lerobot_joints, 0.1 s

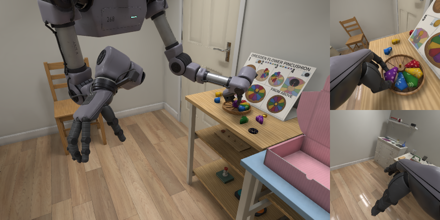R joints -11 -8 130 -51 -93 81, 340 -371 254, 34 -12 -93, -6 -99 10, 96, tips 15 -12 123, 26 105 124, 5 106 125, -16 106 122, -40 102 103. L joints 18 8 65 -20 -108 162, 417 455 70, 17 30 -94, 95 -31 8, 14, tips 14 -26 124, 22 -65 125, 5 -44 63, -12 -43 56, -28 -40 51. Torso joints 741. Base. Camera 706 -634 566, -51 73 -45, 83 56 -1
{"right_j1.pos": -10.9, "right_j2.pos": -8.0, "right_j3.pos": 129.8, "right_j4.pos": -50.5, "right_j5.pos": -93.3, "right_j6.pos": 81.1, "right_grip.pos": 100, "right_thumb_x.pos": 15.0, "right_thumb_y.pos": -12.0, "right_thumb_z.pos": 123.1, "right_index_x.pos": 25.9, "right_index_y.pos": 105.4, "right_index_z.pos": 124.4, "right_middle_x.pos": 5.0, "right_middle_y.pos": 106.3, "right_middle_z.pos": 125.3, "right_ring_x.pos": -16.1, "right_ring_y.pos": 106.2, "right_ring_z.pos": 121.7, "right_little_x.pos": -39.7, "right_little_y.pos": 102.0, "right_little_z.pos": 103.2, "left_j1.pos": 18.1, "left_j2.pos": 8.4, "left_j3.pos": 65.4, "left_j4.pos": -20.5, "left_j5.pos": -108.4, "left_j6.pos": 162.3, "left_grip.pos": 14, "left_thumb_x.pos": 14.1, "left_thumb_y.pos": -26.2, "left_thumb_z.pos": 124.1, "left_index_x.pos": 22.1, "left_index_y.pos": -65.5, "left_index_z.pos": 125.4, "left_middle_x.pos": 5.0, "left_middle_y.pos": -44.5, "left_middle_z.pos": 63.1, "left_ring_x.pos": -11.8, "left_ring_y.pos": -43.2, "left_ring_z.pos": 55.8, "left_little_x.pos": -27.7, "left_little_y.pos": -40.1, "left_little_z.pos": 50.8, "t1.pos": 741.3, "forward.pos": 0.0, "left.pos": 0.0, "turn_left.pos": 0.0}

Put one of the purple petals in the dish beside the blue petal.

{"right_j1.pos": -10.9, "right_j2.pos": -8.0, "right_j3.pos": 129.8, "right_j4.pos": -50.6, "right_j5.pos": -93.3, "right_j6.pos": 81.1, "right_grip.pos": 100, "right_thumb_x.pos": 15.0, "right_thumb_y.pos": -12.0, "right_thumb_z.pos": 123.1, "right_index_x.pos": 25.9, "right_index_y.pos": 105.4, "right_index_z.pos": 124.4, "right_middle_x.pos": 5.0, "right_middle_y.pos": 106.3, "right_middle_z.pos": 125.3, "right_ring_x.pos": -16.1, "right_ring_y.pos": 106.2, "right_ring_z.pos": 121.8, "right_little_x.pos": -39.7, "right_little_y.pos": 102.0, "right_little_z.pos": 103.2, "left_j1.pos": 18.1, "left_j2.pos": 8.1, "left_j3.pos": 63.3, "left_j4.pos": -20.8, "left_j5.pos": -106.1, "left_j6.pos": 162.3, "left_grip.pos": 1, "left_thumb_x.pos": 16.3, "left_thumb_y.pos": -38.0, "left_thumb_z.pos": 121.3, "left_index_x.pos": 21.1, "left_index_y.pos": -53.8, "left_index_z.pos": 121.5, "left_middle_x.pos": 5.0, "left_middle_y.pos": -44.5, "left_middle_z.pos": 63.0, "left_ring_x.pos": -11.7, "left_ring_y.pos": -42.8, "left_ring_z.pos": 55.8, "left_little_x.pos": -27.4, "left_little_y.pos": -39.7, "left_little_z.pos": 51.0, "t1.pos": 741.3, "forward.pos": -0.1, "left.pos": -0.1, "turn_left.pos": 0.0}
